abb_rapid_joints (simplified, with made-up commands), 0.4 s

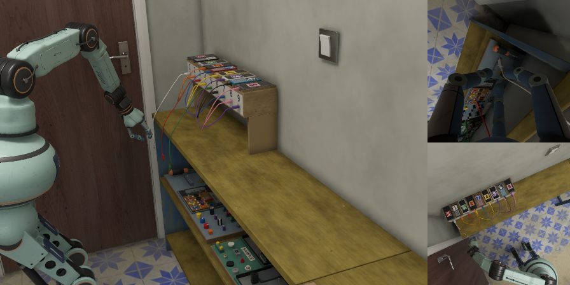R joints -44 69 75 -76 22 117, 499 427 682, 47 6 -88, 88 -11 47, 25, tips 0 -20 147, 18 10 147, -17 10 147. Torso joints 277. Base. Camera -34 -1595 1460, 37 85 -37, 91 -41 -5
MoveAbsJ [-43.7,69.5,74.7,-75.6,22.2,117.4], v10, fine, tool0;
g_MoveTo 24.9;
Set_thumb [0.0,-20.4,146.5];
Set_index [18.0,10.3,146.8];
Set_middle [-17.3,10.4,146.9];
Set_torso [276.8];
Set_base [0.0,0.0,0.0];

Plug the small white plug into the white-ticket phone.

MoveAbsJ [-40.7,72.8,73.6,-94.6,16.5,136.4], v200, fine, tool0;
g_MoveTo 24.8;
Set_thumb [0.0,-20.6,146.8];
Set_index [18.0,10.0,147.2];
Set_middle [-17.6,10.7,147.2];
Set_base [0.1,0.0,0.0];
